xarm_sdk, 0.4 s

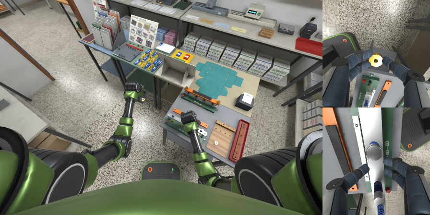R 448 -196 111, -1 -1 -100, -86 51 0, 23, tips 0 -21 144, 12 20 146, -12 20 146. L 627 154 183, 0 0 -100, 93 -36 0, 18, tips 0 20 145, 12 -15 147, -12 -17 146. Base. Camera 101 0 961, 50 0 -87, 1 -100 0
right.set_servo_cartesian([448.1, -195.8, 111.1, 179.8, -0.5, -120.7])
right.set_gripper_position(157)
right.move_thumb(0.0, -20.9, 143.9)
right.move_index(11.5, 19.5, 146.3)
right.move_middle(-11.5, 19.6, 146.2)
left.set_servo_cartesian([626.8, 153.8, 182.8, -179.8, 0.1, 68.7])
left.set_gripper_position(123)
left.move_thumb(0.0, 19.6, 144.7)
left.move_index(11.5, -14.8, 146.6)
left.move_middle(-11.5, -16.8, 146.1)
base.move(0.0, 0.0, 0.0)

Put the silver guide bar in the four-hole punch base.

right.set_servo_cartesian([447.3, -196.3, 60.5, 179.8, -0.6, -120.7])
right.set_gripper_position(60)
right.move_thumb(0.0, 8.4, 129.3)
right.move_index(11.5, -7.0, 134.3)
right.move_middle(-11.5, -5.9, 135.1)
left.set_servo_cartesian([626.5, 153.9, 183.1, -179.8, 0.2, 68.7])
left.set_gripper_position(20)
left.move_thumb(0.0, 9.3, 141.5)
left.move_index(11.5, -6.0, 143.6)
left.move_middle(-11.5, -7.5, 143.2)
